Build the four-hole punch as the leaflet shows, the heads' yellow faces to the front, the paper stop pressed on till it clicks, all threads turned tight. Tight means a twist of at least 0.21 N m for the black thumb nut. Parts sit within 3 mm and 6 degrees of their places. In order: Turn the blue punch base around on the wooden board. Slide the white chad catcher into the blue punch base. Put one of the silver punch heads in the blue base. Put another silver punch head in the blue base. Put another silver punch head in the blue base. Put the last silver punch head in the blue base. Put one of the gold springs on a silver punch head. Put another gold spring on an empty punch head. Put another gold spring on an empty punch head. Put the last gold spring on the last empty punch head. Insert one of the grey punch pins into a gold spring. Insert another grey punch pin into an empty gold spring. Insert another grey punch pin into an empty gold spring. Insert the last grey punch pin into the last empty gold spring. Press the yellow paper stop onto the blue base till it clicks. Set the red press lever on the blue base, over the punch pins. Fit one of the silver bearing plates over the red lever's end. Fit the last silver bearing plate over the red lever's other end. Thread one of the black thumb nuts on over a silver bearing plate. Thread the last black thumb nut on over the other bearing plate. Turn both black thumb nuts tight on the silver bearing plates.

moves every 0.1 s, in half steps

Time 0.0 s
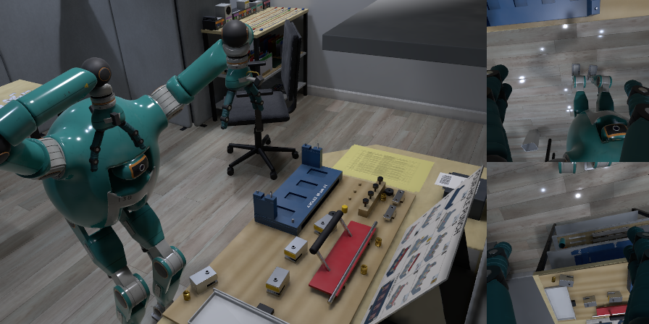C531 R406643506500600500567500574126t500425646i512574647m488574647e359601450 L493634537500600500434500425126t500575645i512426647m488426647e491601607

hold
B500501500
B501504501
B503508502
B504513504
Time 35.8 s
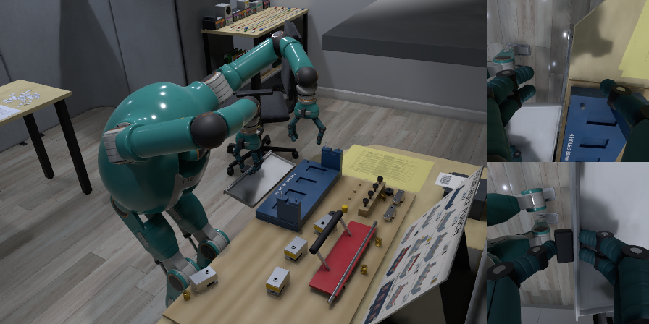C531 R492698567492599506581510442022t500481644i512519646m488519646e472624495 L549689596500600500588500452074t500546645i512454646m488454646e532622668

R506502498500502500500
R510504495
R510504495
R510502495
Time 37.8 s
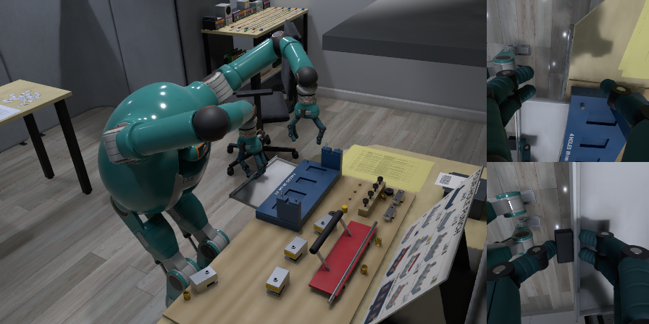C531 R497703566505600496580494441022t500481644i512519646m488519646e474621500 L549689596500600500588500452074t500546645i512454646m488454646e532622668

R508506499e502500506
R508504497498498496500
R506504494498498496500
R506504494498498496500
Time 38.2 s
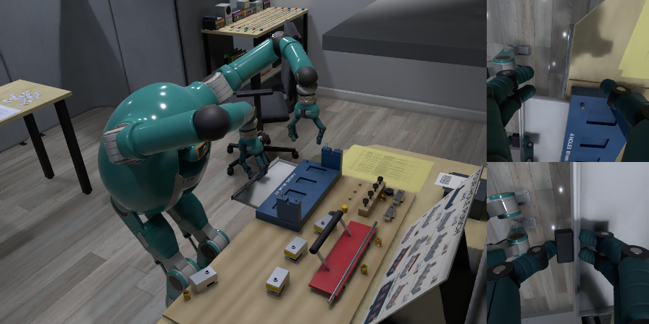C531 R498705565507600495581491441022t500481644i512519646m488519646e474622501 L549689596500600500588500452074t500546645i512454646m488454646e532622668

R507504491498498496500
R507502491
R507502491498498498500
R507502491498496498500
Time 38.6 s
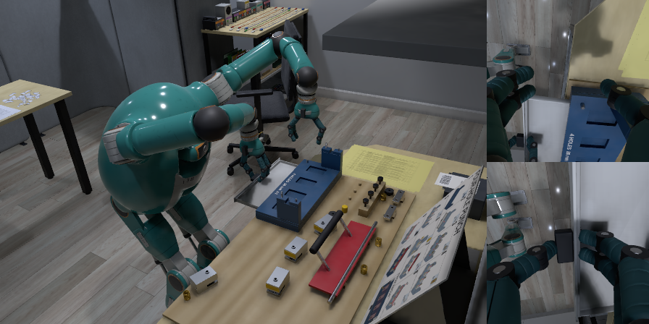C531 R500705563509599494581489442022t500481644i512519646m488519646e474622500 L549689596500600500588500452074t500546645i512454646m488454646e532622668

R507502491
R506500494500498498500
hold
hold
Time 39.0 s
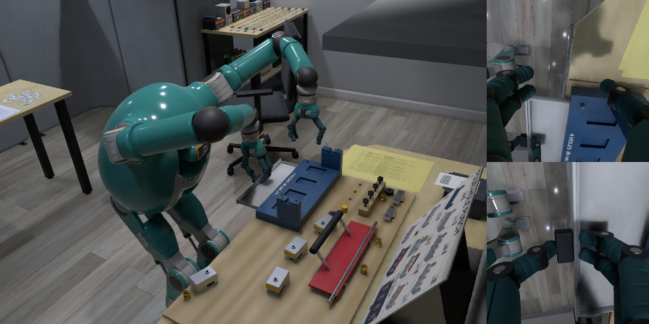C531 R501706562510599494582488444022t500481644i512519646m488519646e473622499 L549689596500600500588500452074t500546645i512454646m488454646e532622668

hold
R509500491
R519500483
R524500478500498500500
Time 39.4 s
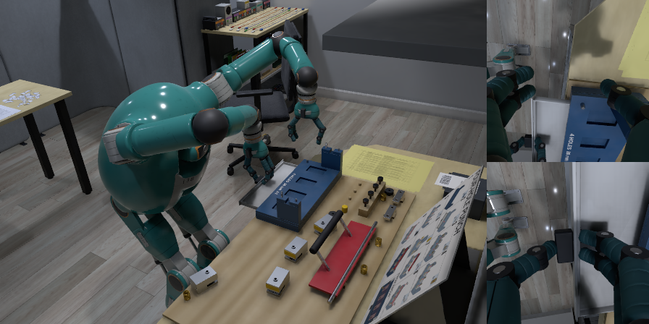C531 R503706560510599494582488444022t500481644i512519646m488519646e473623498 L549689596500600500588500452074t500546645i512454646m488454646e532622668

R526502478
R527500480498498500500t500528487i500474488
R523500482498498500500
R513500489
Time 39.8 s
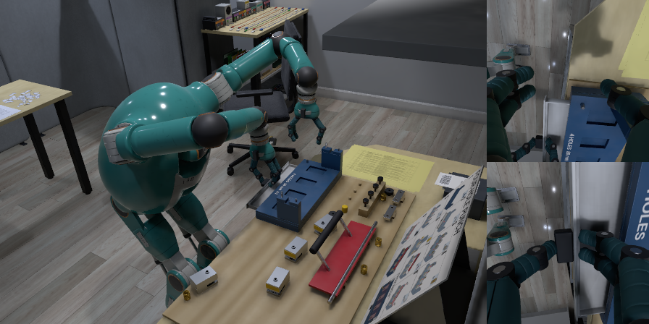C531 R509706556510599493583488446022t500480644i512519646m488519646e473624496 L549689596500600500588500452074t500546645i512454646m488454646e532622668

hold
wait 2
R500500500t500515494i500487495m500486495
Rt500501500i500499500m500499500
Rt500499500i500501500m500501500
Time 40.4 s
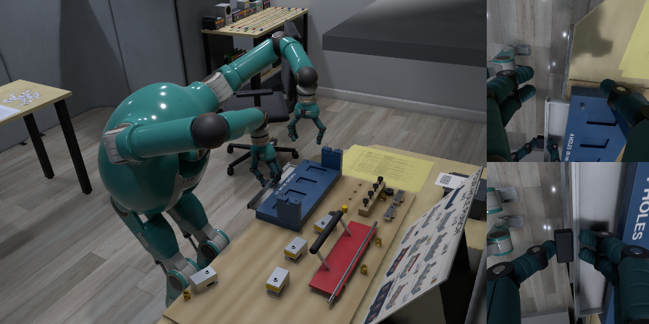C531 R509706556510599493583488446023t500479644i512520646m488519646e473625495 L549689596500600500588500452074t500546645i512454646m488454646e532622668

Rt500498500i500503500m500503500
Rt500497500i500504500m500504500
Rt500497500
hold
Rt500498500i500502500m500503500
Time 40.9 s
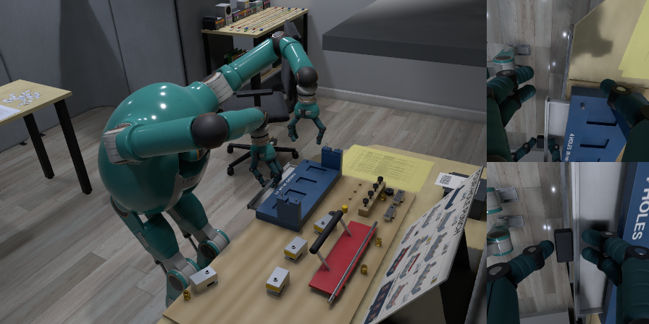C531 R509706556510599493583488446033t500475645i512524646m488525647e473625495 L549689596500600500588500452074t500546645i512454646m488454646e532622668

Rt500498500i500502500
Ri500502500
hold
Rt500499500
R500488500t500499501
R498468502502500502500e492478501
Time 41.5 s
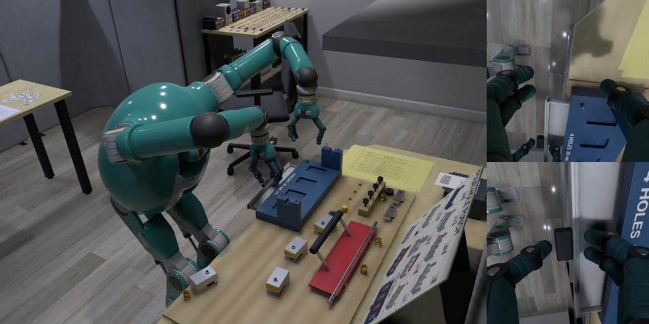C531 R509704556510599493583488446036t500473645i512526646m488526647e472624495 L549689596500600500588500452074t500546645i512454646m488454646e532622668

R485462511502500504500
R466474523505500508500
R448490532507500512500
R444502536509500511500
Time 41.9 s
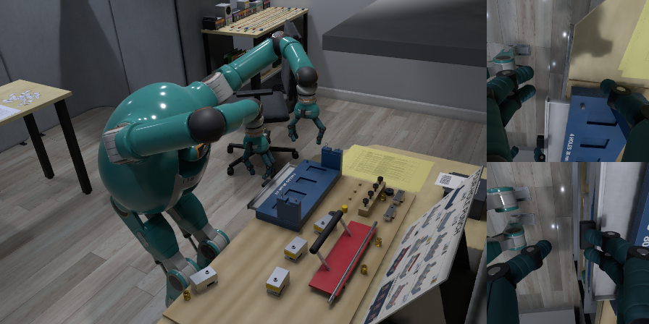C531 R501699561504600497584495445037t500472646i512526646m488526647e471621496 L549689596500600500588500452074t500546645i512454646m488454646e532622668

R454520531507500510500
R471538520504500506500
R494540504502500504500
R515522489
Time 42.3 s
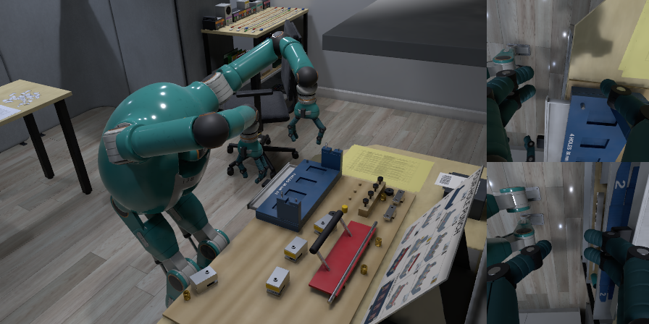C531 R496706564500600500584500445037t500472646i512526646m488526647e473625496 L549689596500600500588500452074t500546645i512454646m488454646e533622668

R527506480
R531500480e495498492
R531498480
R530496478
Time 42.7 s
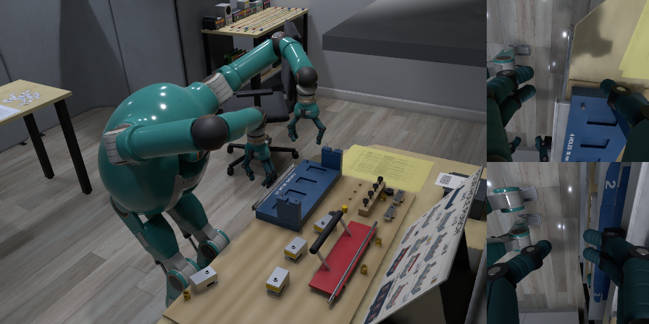C531 R502706560500600500584500445036t500472646i512525646m488525646e473626495 L549689596500600500588500452074t500546645i512454646m488454646e532623668

R529498480i500502501m500502501
R525500484
R517498489i500501500m500501500
R513498491
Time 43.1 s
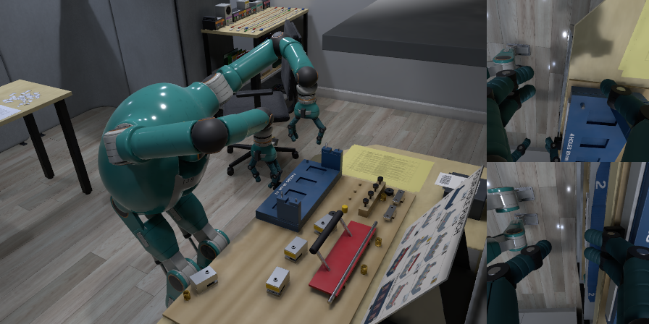C531 R507705557500600500584500445036t500472646i512526647m488526647e472627494 L549689596500600500588500452074t500546645i512454646m488454646e532623668

R508500495
hold
Rm500503501
Ri500503501
Ri500504501m500504501
R498500500 L500492500
R490498507i500504501m500505501 L502478500
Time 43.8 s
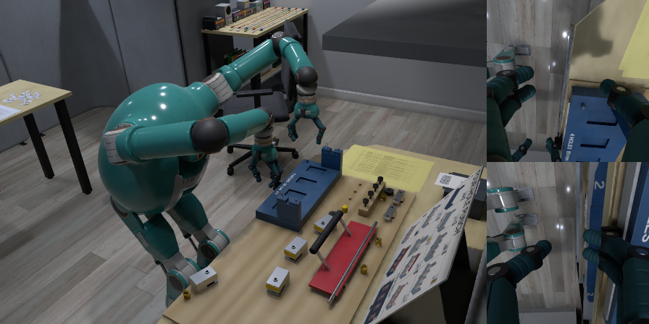C531 R507705557500600500584500445036t500472646i512525646m488525646e472627493 L549689596500600500588500452074t500546645i512454646m488454646e532623669

R488484507i500504501 L502476498
R498464502i500501500m500501500 L500488500
R508452495i500499500m500499500
R512452493m500498500 L500500500
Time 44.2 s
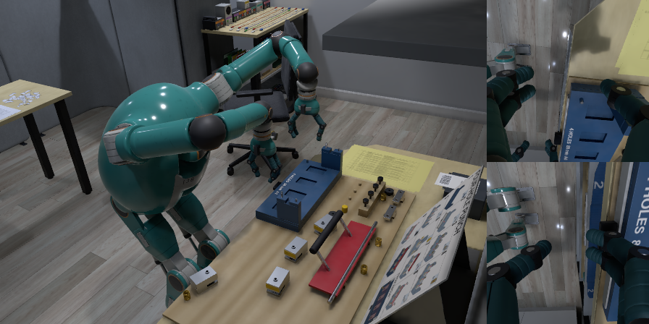C531 R507699557500600500584500445039t500472646i512528647m488528647e471624493 L549686596500600500588500452074t500546645i512454646m488454646e532622669

R508464495
R504482498
hold
hold
B501501500
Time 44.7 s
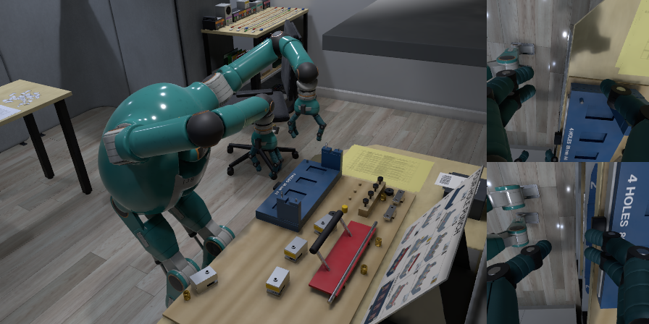C531 R508694556500600500584500445037t500472646i512527647m488527647e470622493 L549686596500600500588500452074t500546645i512454646m488454646e532622669

B508503500
B521507500
B536513500
B548517500
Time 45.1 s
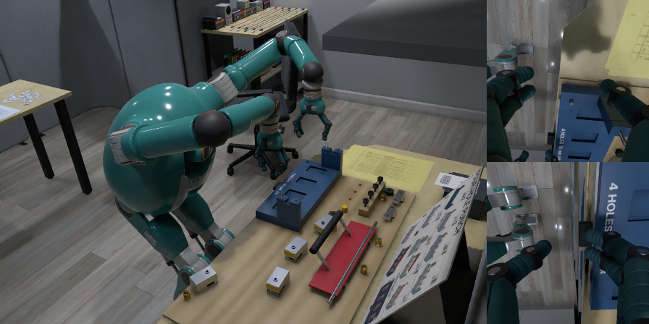C531 R515694554501600500584499445037t500472646i512527647m488527647e478622491 L557685594501600500588499452074t500546645i512454646m488454646e540622667

B554519500
B553519500
B547517501
B537513501
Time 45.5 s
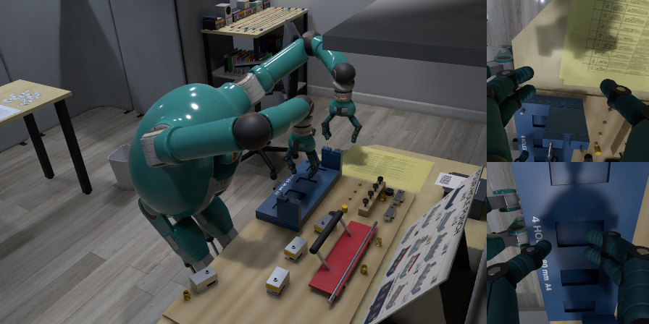C531 R539694548500600500584500445037t500472646i512527647m488527647e501622485 L581686588500600500588500452074t500546645i512454646m488454646e563622661

B524508500
hold
hold
hold
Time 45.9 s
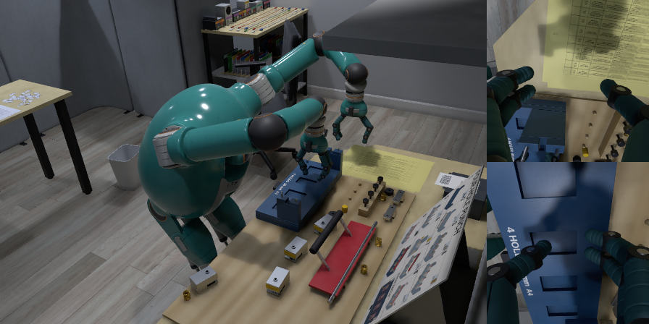C531 R546694547500600500584500445037t500472646i512527647m488527647e508622483 L587686586500600500588500452074t500546645i512454646m488454646e570622659

hold
hold
hold
hold
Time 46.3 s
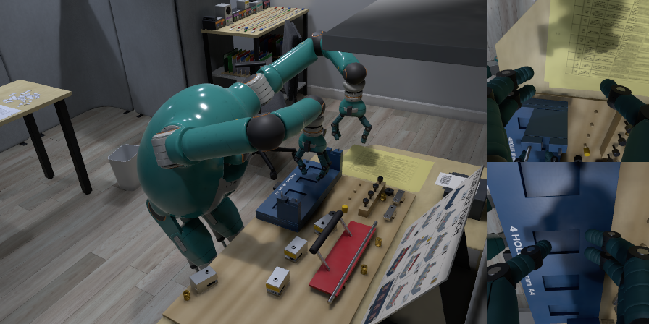C531 R545694547500600500584500445037t500472646i512527647m488527647e508622484 L587686586500600500588500452074t500546645i512454646m488454646e569622659

R498494500 L500498504
R500470494500498500500t500491500i500508500m500508500 L516492523
R497442486500492500500t500483500i500516500m500517500 L534482548
R489424463500480500500t500482500i500518500m500518500 L547474569
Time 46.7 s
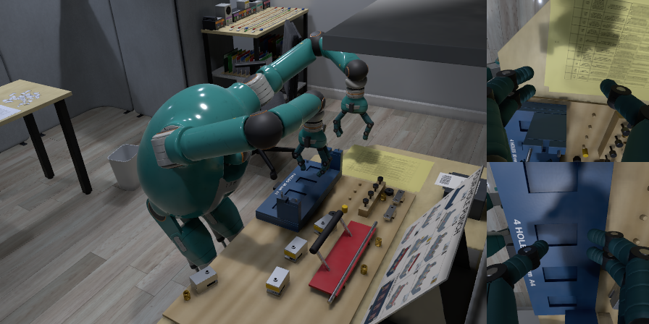C531 R545688545500600500585500447050t500466646i512533647m488532647e506619482 L590684591500600500588500452074t500546645i512454646m488454646e567623663

R484422439500466500500 L552472578
R478436415500454500500 L547474571
R473454402500446502500e439496430 L538480555
R470474394498442502500e435508429 L520490529
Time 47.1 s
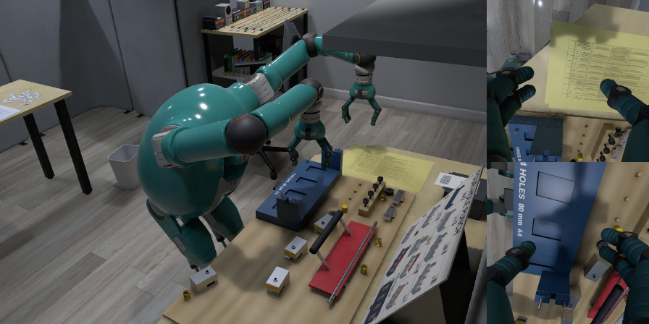C531 R540674529501600501597500477074t500454646i512545647m488545647e494616469 L600678606499600499588500452074t500546645i512454646m488454646e562627671

R470484392498440500500e431518429
R470494390500438502500e429522435 L500500500
R470498392500438502500
R470506392498438502500
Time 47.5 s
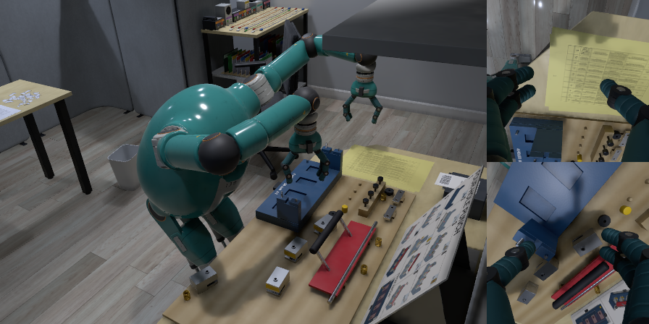C531 R534672506500600501598500521074t500454646i512545647m488545647e479621455 L601678608500600500588500452074t500546645i512454646m488454646e562627671

R470512390498438500500
R470522392500440500500
R470534396500442500500e429526467
R475554410498448500500
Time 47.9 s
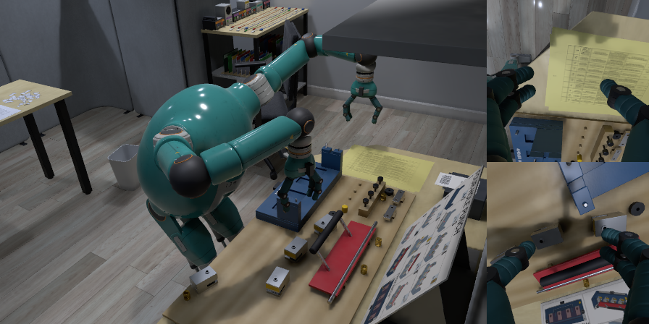C531 R527677483500600501579499561075t500454646i512545647m488545647e463627446 L601678607500600500588500452074t500546645i512454646m488454646e562627671

R479570425498456500500
R487576453500472502500
R492564478500486500500
R498536494
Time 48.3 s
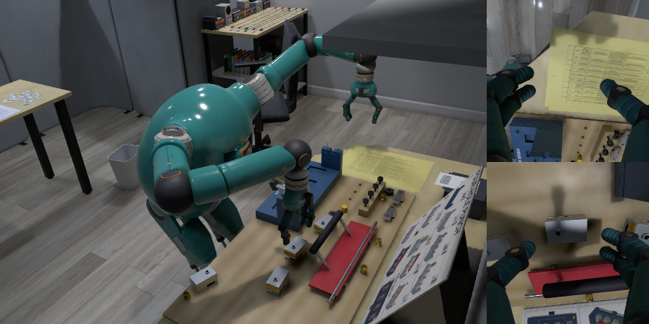C531 R524691472500600501564499577075t500454646i512545647m488545647e455634442 L601678607500600500588500452074t500546645i512454646m488454646e562627671

R500512500
R500500500498500500500
R500500500
R502504500
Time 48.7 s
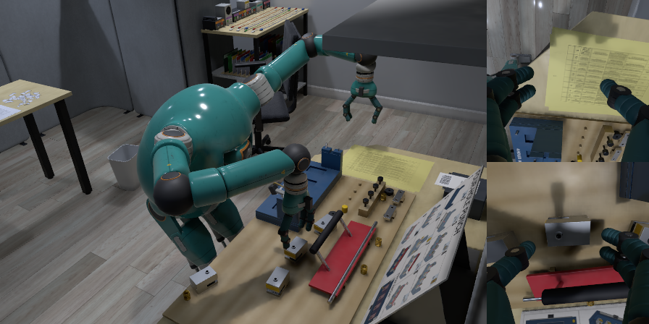C531 R524693472500600500563500577075t500454646i512545647m488545647e455635442 L601678608500600500588500452074t500546645i512454646m488454646e562627671

R500524502
R498544502
R498550502
R500542500
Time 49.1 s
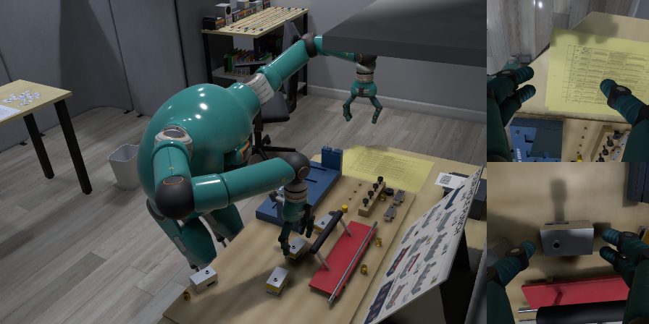C531 R524700472500600500563500577075t500454646i512545647m488545647e456638442 L601678607500600500588500452074t500546645i512454646m488454646e562627671

R500524500
hold
hold
R500500500
Rt500504500i500496500m500496500
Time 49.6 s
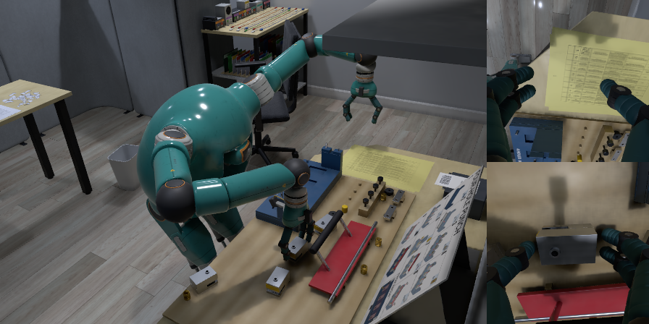C531 R524703472500600500563500577074t500454646i512545647m488545647e456639442 L601678608500600500588500452074t500546645i512454646m488454646e562627671

Rt500511500i500488500m500489500
Rt500511500m500489500
Rt500502499i500498499m500498499
Rt500509498i500494499m500493499
Rt500519496i500487498m500487498
R500494500t500525494i500482497m500481497
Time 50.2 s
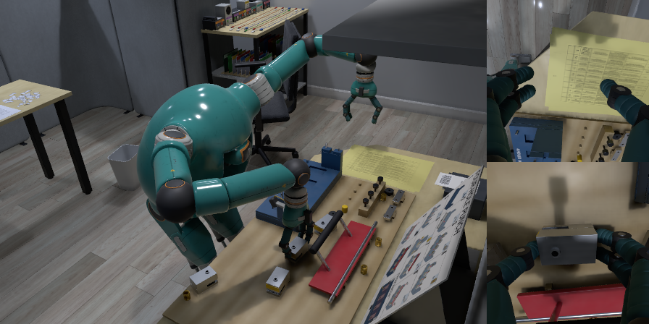C531 R524703472500600500563500577058t500462645i512537646m488537647e456639442 L601678607500600500588500452074t500546645i512454646m488454646e562627671

R500468500e498482504
R502438500t500526494i500480496m500479496e498466506
R502410500
R500396502
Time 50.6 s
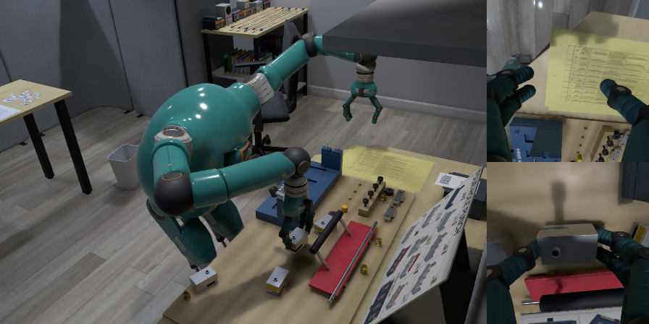C531 R524692472500600500563500577056t500463645i512537647m488536647e455634443 L601678607500600500588500452074t500546645i512454646m488454646e562627671

R500390502i500479496
R500394506500506500500
R498410526500526500500
R495430548500548502500e517464515
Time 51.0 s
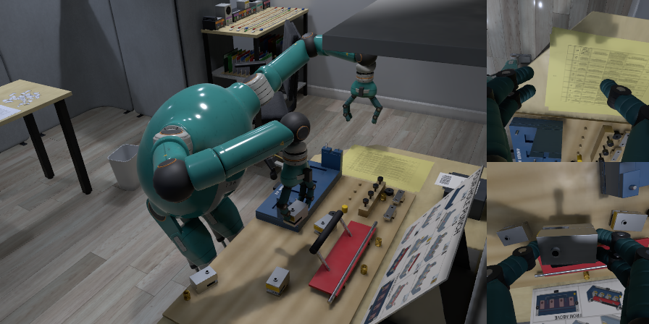C531 R524671474500600500569500572056t500463645i512536647m488536647e456627445 L601678607500600500588500452074t500546645i512454646m488454646e562627671

R493452565500562500500e519464517
R491472571500570500500e519468517
R491486575500574500500e525472518
R491494575500576500500e525474518
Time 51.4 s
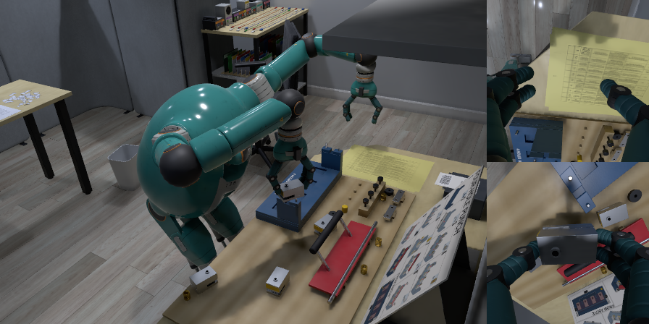C531 R522664489500600500595500530056t500463645i512536647m488536647e461620448 L601678607500600500588500452074t500546645i512454646m488454646e562627671

R493498575500576500500e525474518
R491502575500576500500e528474520
R491508575500574498500e528474522
R491518571502572498500e530480524
